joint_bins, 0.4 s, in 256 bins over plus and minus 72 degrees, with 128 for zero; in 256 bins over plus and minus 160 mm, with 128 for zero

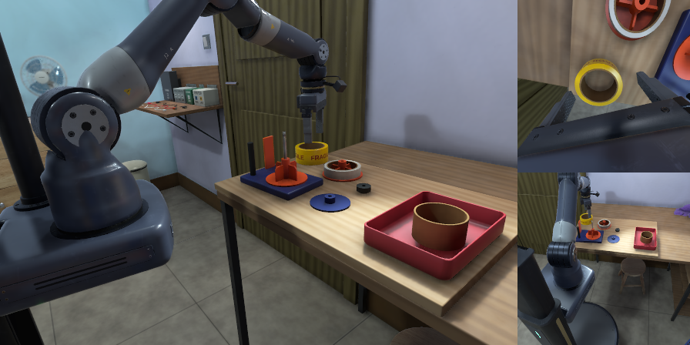R joints -16 59 50 0 71 -114, 640 172 907, 0 0 -100, -77 -64 0, 110. Torso joints 500. Base. Camera 118 -603 1134, 37 86 -34, 90 -42 -8

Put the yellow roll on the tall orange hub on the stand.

125 131 125 128 128 131 255 128 128 128 128
